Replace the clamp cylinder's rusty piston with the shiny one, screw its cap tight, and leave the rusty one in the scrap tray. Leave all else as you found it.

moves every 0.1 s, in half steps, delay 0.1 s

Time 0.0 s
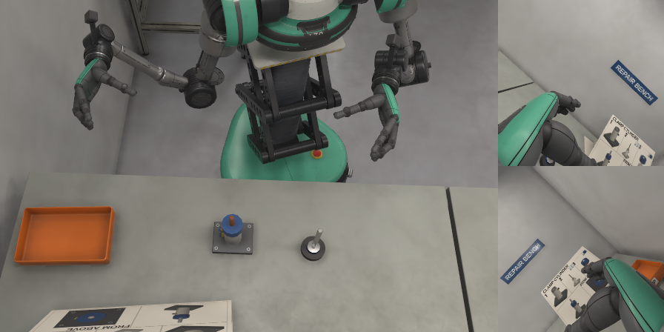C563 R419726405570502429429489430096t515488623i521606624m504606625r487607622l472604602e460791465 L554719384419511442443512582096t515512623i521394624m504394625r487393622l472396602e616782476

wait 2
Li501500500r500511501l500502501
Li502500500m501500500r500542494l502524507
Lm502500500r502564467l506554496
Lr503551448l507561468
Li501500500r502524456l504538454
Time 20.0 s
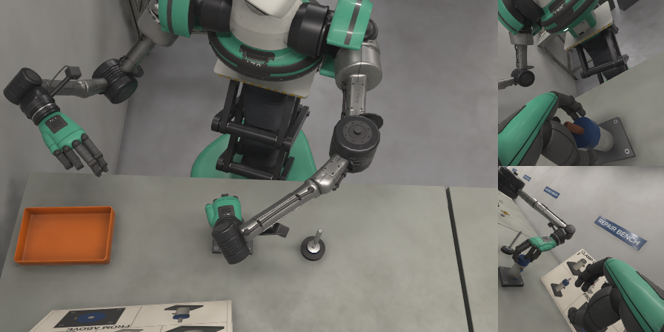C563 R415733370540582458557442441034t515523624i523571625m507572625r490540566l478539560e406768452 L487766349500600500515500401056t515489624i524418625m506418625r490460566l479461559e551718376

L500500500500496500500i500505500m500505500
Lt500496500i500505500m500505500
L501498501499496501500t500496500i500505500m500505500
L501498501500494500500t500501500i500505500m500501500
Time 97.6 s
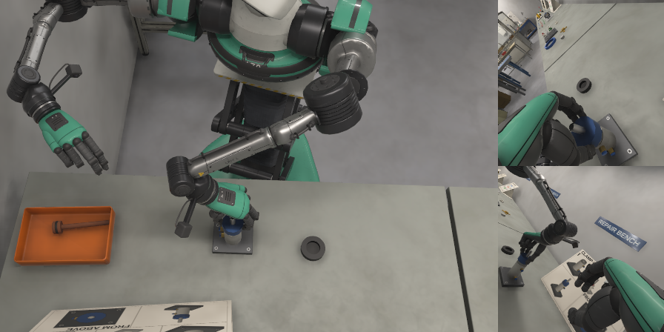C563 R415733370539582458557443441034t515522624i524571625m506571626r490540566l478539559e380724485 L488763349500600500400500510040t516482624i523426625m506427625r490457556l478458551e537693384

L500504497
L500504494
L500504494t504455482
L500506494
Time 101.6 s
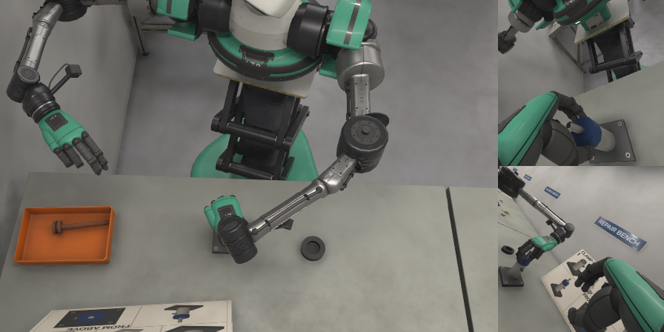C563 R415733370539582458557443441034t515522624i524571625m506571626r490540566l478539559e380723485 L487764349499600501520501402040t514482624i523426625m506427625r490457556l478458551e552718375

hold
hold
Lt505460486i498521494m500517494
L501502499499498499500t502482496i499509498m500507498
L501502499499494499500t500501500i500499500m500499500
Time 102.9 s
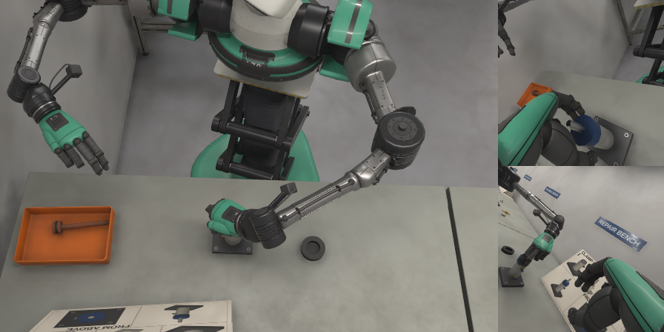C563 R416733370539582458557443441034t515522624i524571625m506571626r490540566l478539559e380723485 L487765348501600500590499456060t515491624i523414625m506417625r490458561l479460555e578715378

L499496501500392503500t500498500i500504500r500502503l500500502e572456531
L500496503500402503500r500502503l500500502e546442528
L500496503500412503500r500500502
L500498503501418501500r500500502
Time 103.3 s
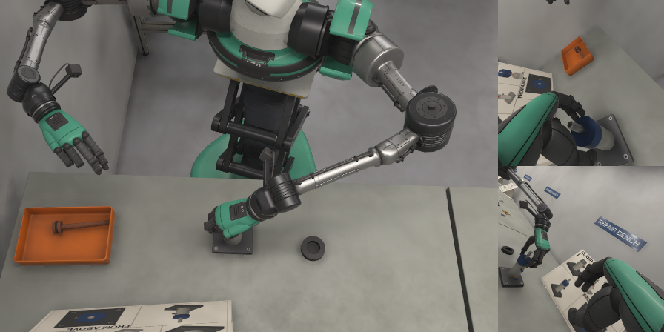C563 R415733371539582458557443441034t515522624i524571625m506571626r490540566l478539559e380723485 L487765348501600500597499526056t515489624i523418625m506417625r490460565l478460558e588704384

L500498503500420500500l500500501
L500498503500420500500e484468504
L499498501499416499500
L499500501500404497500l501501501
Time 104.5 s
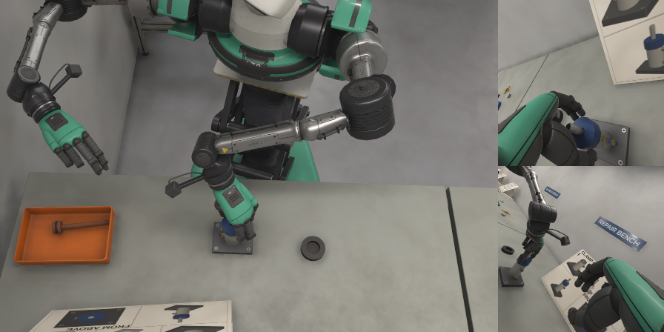C563 R415733370539582458557443441034t515522624i524571625m506571626r490540566l478539559e380723485 L487764349499600499422500563056t515489624i523418625m506417625r490460566l479461560e549694381

L500500503503398497500e434536500
L500500503501426499500
L500500503501456499500
L501500501501480499500
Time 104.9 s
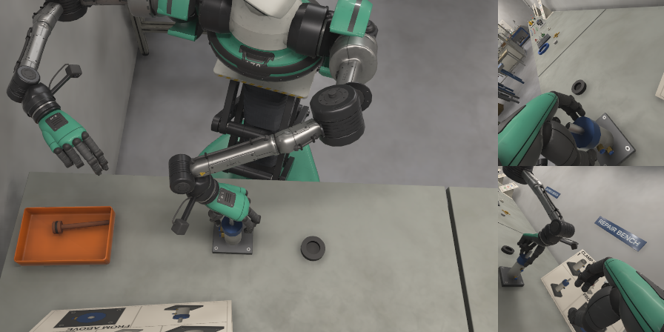C563 R415733370539582458557443441034t515522624i524571625m506571626r490540566l478539559e380723485 L487764349500600500401500512056t515489624i523418625m506417625r490460566l479461560e539700381

hold
hold
L500498500499502501500t500498500i500502500m501502500
L500498500499504501500t500495500i500505500m501505500
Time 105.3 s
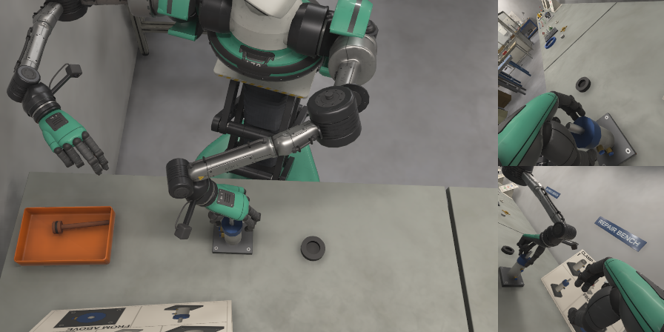C563 R415733371539582458557443441034t515522624i524571625m506571626r490540566l478539559e380723485 L487765349500600500400500509056t515489624i523418625m506418625r490460566l479461560e539700381

Lm500505500
L500500500t500495500i500505500m500505500
L500500500500504500500t500501500i500504500m500505500
L500500500500508500500i500504500m500505500
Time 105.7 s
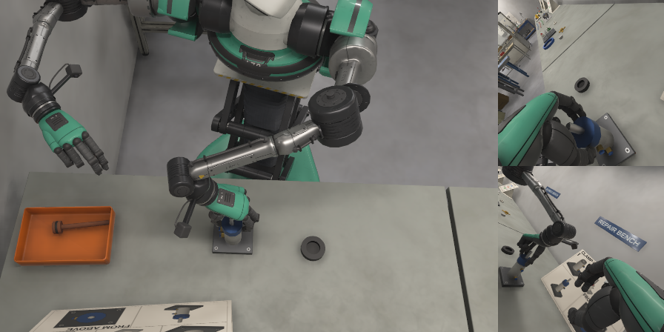C563 R415733371539582458557443441034t515522624i524571625m506571626r490540566l478539559e380723485 L487765349500600499401500512046t515485624i523424625m506424626r490460566l479461560e539700381

L501500501500524500500t500499500i501500500m500501499
L500500500500544500500t501481497i500507499m500508497r500499499l500499498e521480502
L500500500501574501500t503464491i499515497m499515495r500500497l500500497
L500498500500600503500t504455483i498523494m499521492e562464501
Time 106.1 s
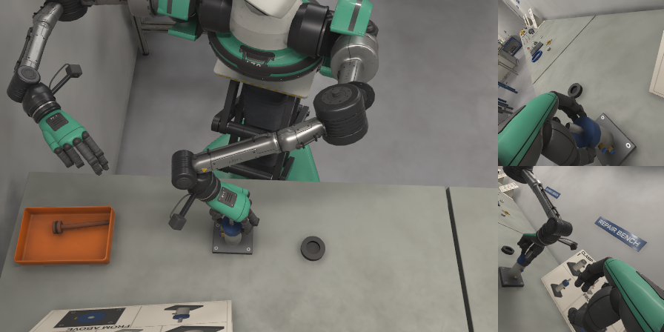C563 R415733371539582458557443441034t515522624i524571625m506571626r490540566l478539559e380723485 L487765349500600500409500542042t515483624i524425625m506426625r490460565l479461558e544697381

L501498499499612501500t504457484r500500497l501500497
L501498499499614501500t504456483i497525493m500524492r500500497e588478502
L500496497500612503500m500523492r500500497l501499498
L499498499500612503500r500500497l500500498e603498506
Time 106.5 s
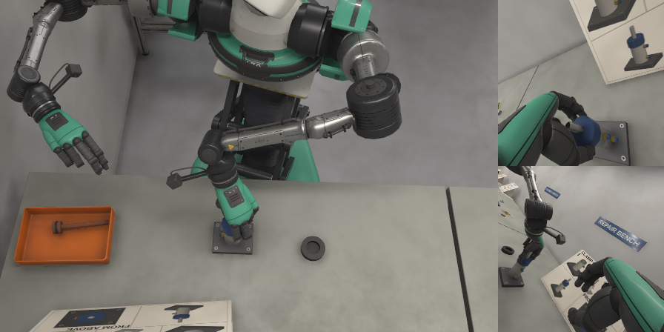C563 R415733371539582458557443441034t515522624i524571625m506571626r490540566l478539559e380723485 L487765349500600500469500595040t515482624i524426625m506427625r491460561l479460555e561692381

L497498500499612504500e602508511
L499498501499612504500t504455482r500500497l500500498
L499496501499608504500e589528515
L499496501497602503500
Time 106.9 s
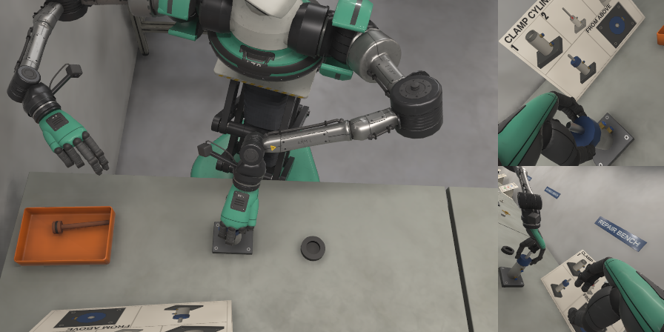C563 R416733370539582458557443441034t515522624i524571625m506571626r490540566l478539559e380723485 L487765349500600500538500593040t515482624i524426625m506427625r491460558l479460553e577694383

L497496500499594501500r499499499l500499499
L497496500500586503500
L497496500499582504500
L499496499497584503500r500499499l500499499
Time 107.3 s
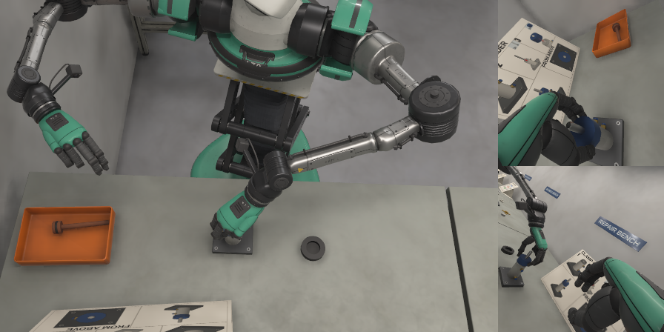C563 R415733370539582458557443441034t515522624i524571625m506571626r490540566l478539559e380723485 L487765349501600500590499543040t515482624i524426625m506427625r490460557l479459552e589703384

L499496499499586501500
L500496500499590501500
L500498500499602501500r500498499
L500498500500610503500e427536470
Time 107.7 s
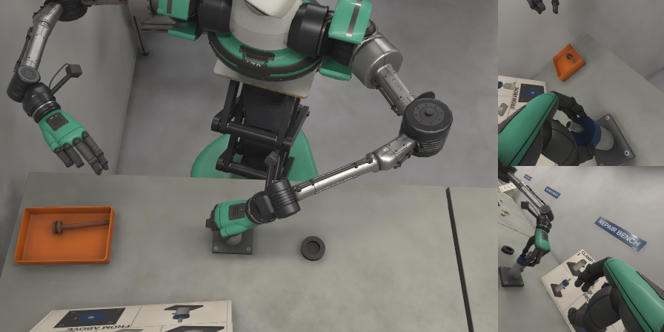C563 R415733371539582458557443441034t515522624i524571625m506571626r490540566l478539559e380723485 L487765349501600499598499479040t516482624i524426625m506427625r490458556l478459551e584713380

L500498500501614501500
L500498500500616500500
L501500501500616500500e377508485
L501500501500604500500
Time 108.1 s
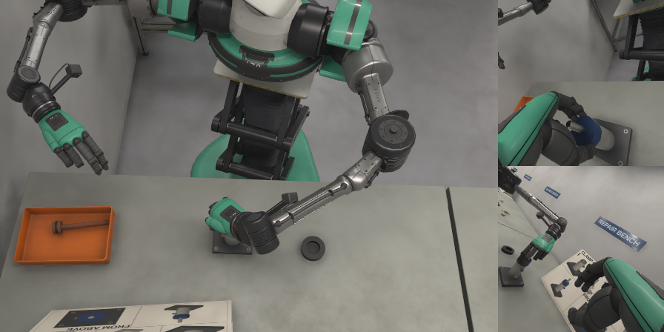C563 R415733370539582458557443441034t515522624i524571625m506571626r490540566l478539559e380724485 L486765349499600500551500414040t516481624i524425625m506427625r490457556l478459551e563718375

L501500501500576500500
L501500501500546497500
L503500500500522497500
hold
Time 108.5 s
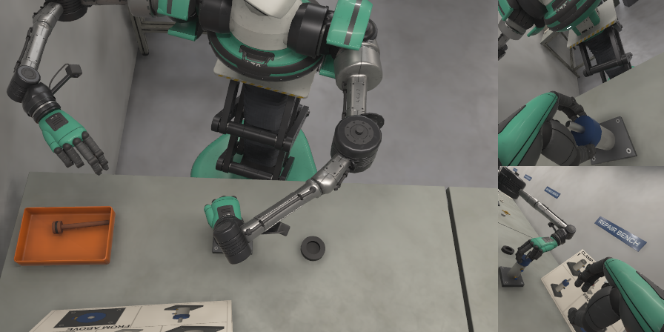C563 R415733370539582458557443441034t515522624i524571625m506571626r490540566l478539559e380723485 L486765349499600500515500401040t516481624i524425625m506427625r490457556l478459551e551718376

Lt501460485i497524493m500521492
Lt502456482i497526492m500522491
Lt501472492i498516496m500514495
L501500499499498499500t501495500i500503500m500503500
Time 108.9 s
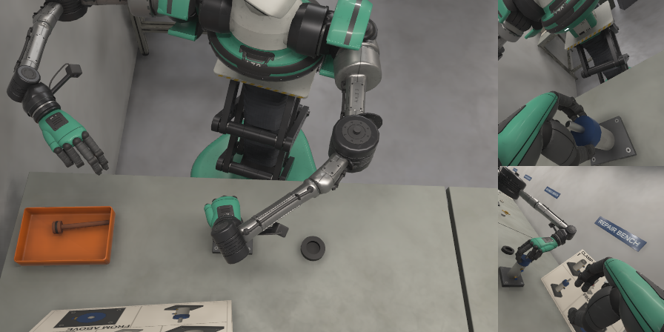C563 R415733371539582458557443441034t515522624i524571625m506571626r490540566l478539559e380723485 L486765349499600500515500401040t515481624i524425625m506426625r490457556l478459551e551718376

Lt501501500i500499500m499500500
L501500499500496500500t501501500i500499500m500499500
L501500499501484499500t501501500i500498500m500499500
L500500500501464499500t501502500i500498500m500498500e538496499
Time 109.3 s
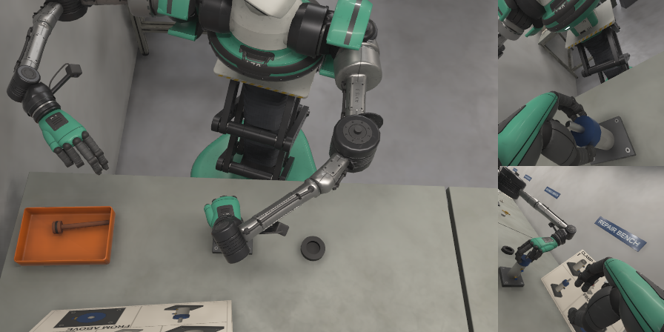C563 R415733371539582458557443441034t515522624i524571625m506571626r490540566l478539559e380723485 L487765349500600500520500402046t515484624i524423626m506424626r490457556l478459551e552718375

L501498499500438500500t501508500i499493500m500494500r500501502l500501501
L501498499500412500500i499493500m500492499r500501504l500501503
L503498500500396500500t499504500i500496500m501495499r500503505l501503504e610490511
L503496500501388501500t499499500i500501500m501499500r500501506l501501505
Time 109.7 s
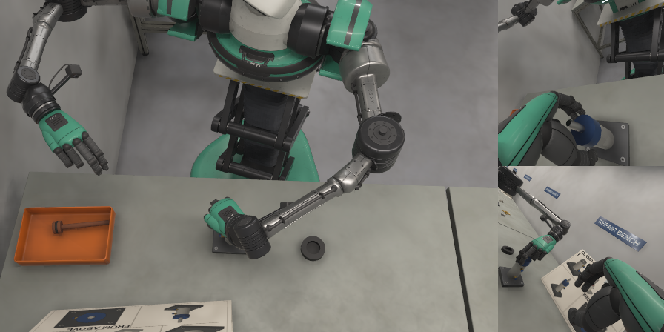C563 R415733370539582458557443441034t515522624i524571625m506571626r490540566l478539559e380723485 L487765348501600499570499428059t516491624i524416626m506417625r490459559l478460554e569717376

L501494501501388501500e604474528
L501498501501392501500r500500504l500500503
L499498501501398501500m500501500e560454528
L499498501500408503500r500500502l500500502
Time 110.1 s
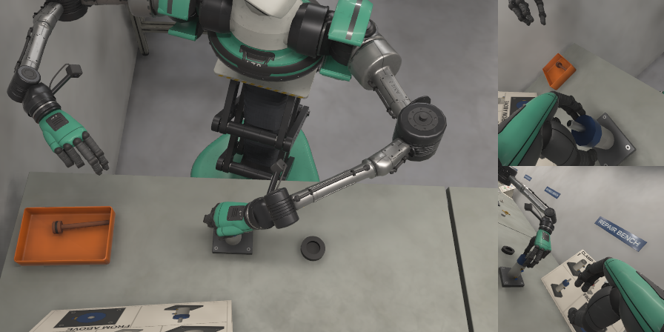C563 R415733370539582458557443441034t515522624i524571625m506571626r490540566l478539559e380723485 L487765348501600500600499498056t515489624i524418626m507418626r490460565l479461558e586710381

L499496504499416501500e519438523
R500500500 L500498503500420500500
L499498504500420500500e484432515
L500500503501420499500
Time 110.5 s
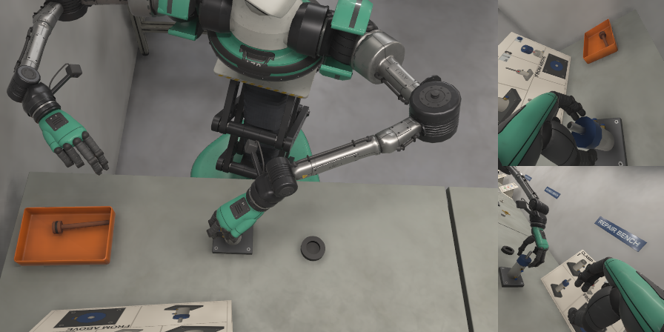C563 R415733370539582458557443441034t515522624i524571625m506571626r490540566l478539559e380723485 L487765349500600500584500555056t515489624i524418626m507418626r490459566l479461559e587698385

L501500501501414499500
L500500500501404499500e441460496
L500500500500394497500
L500498500501388496500e401466492
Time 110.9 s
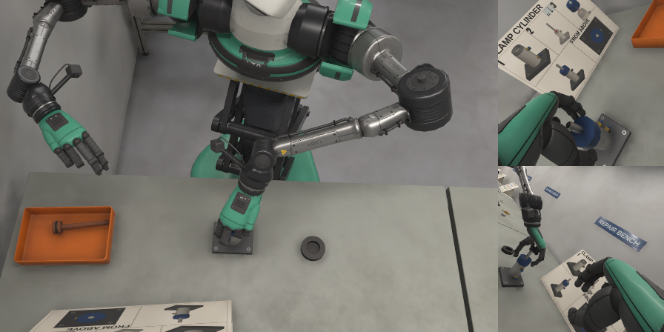C563 R416733370539582458557443441034t515522624i524571625m506571626r490540566l478539559e380723485 L487765348499600500531500595056t515489624i524418626m507418626r490459566l479461559e576689385

L500502503501386496500
L500500503501386496500
L500502503501388496500e395506495
L500500503501388496500
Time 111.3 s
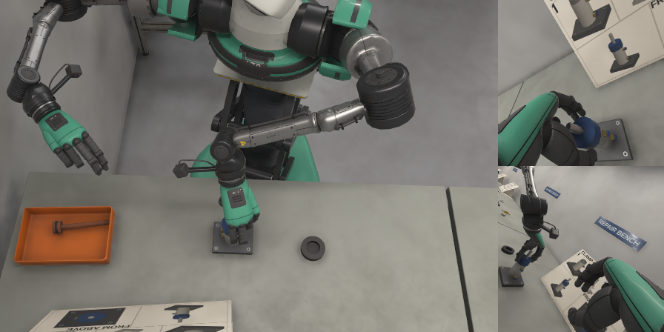C563 R415733370539582458557443441034t515522624i524571625m506571626r490540566l478539559e380723485 L487765348499600500452500588056t515489624i524418626m507418626r490459566l479461559e556688383

L500500503501386496500e408526500
L499502504503386497500
L499500504503400497500
L500500503503428497500
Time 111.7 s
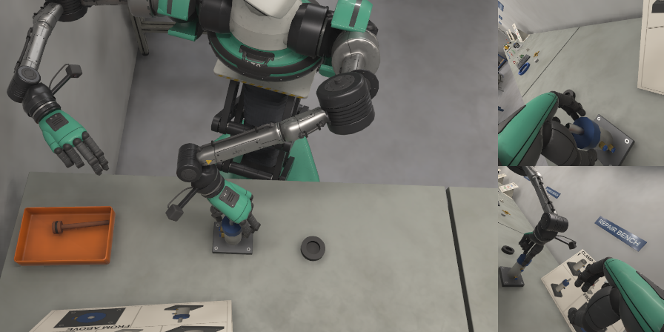C563 R415733370539582458557443441034t515522624i524571625m506571626r490540566l478539559e380724485 L487765349499600499404500528056t515489624i524418626m507418626r490459566l479461559e540694383

L500500503501460499500e474512502
L500500503501484499500
L500498503
hold
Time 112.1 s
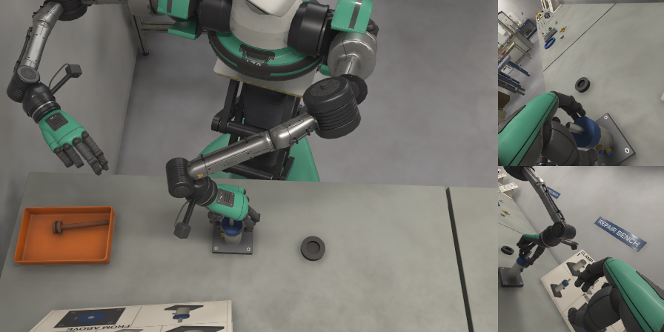C563 R415733371539582458557443441034t515522624i524571625m506571626r490540566l478539559e380723485 L487765349500600500400500510056t515489624i524418626m507418626r490459566l479461559e536696383

hold
hold
Lt500498500i500502500m500503500
Lt500495500i500505500m500505500
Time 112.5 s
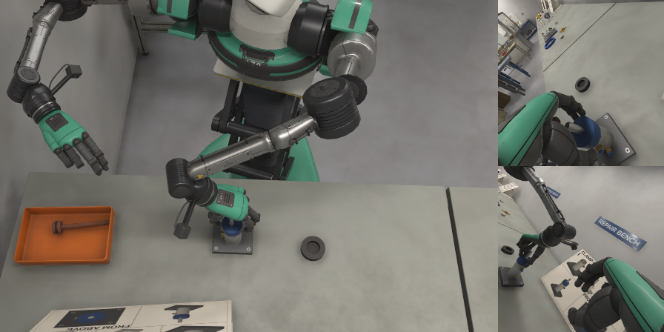C563 R415733370539582458557443441034t515522624i524571625m506571626r490540566l478539559e380723485 L487765349500600500401500510055t515489624i524418626m507419626r490459566l479461559e537696383

L500500500500502500500m500505500
L500500500500504500500t500495500i500505500m500505500
Lt500496500i500506500m500506500
L500498500499506501500t500501500i500506500m500501500
